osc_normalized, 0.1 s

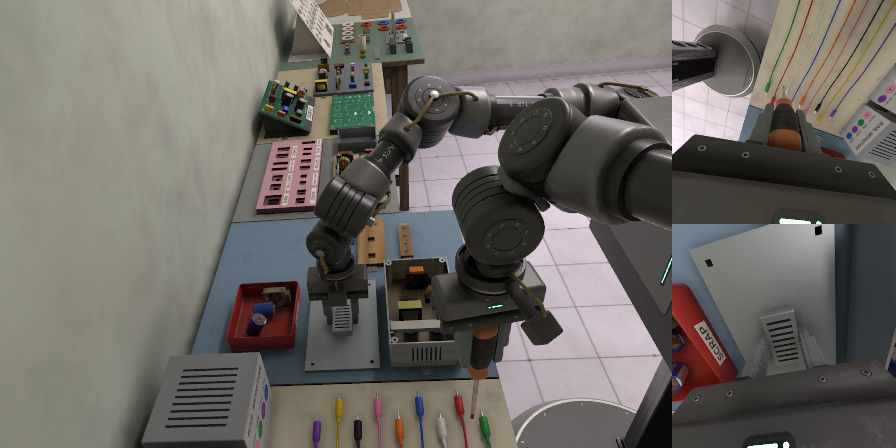R 618 -64 21, 0 0 -100, -100 -2 0, 39. L 420 224 271, 0 0 -100, 98 18 0, 29. Camera 528 615 782, 9 -79 -61, -99 -4 -10

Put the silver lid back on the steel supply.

[0.002, -0.001, 0.019, 0.000, 0.000, 0.000, 1.00, 0.000, 0.000, 0.000, 0.000, 0.000, 0.000, 1.00]
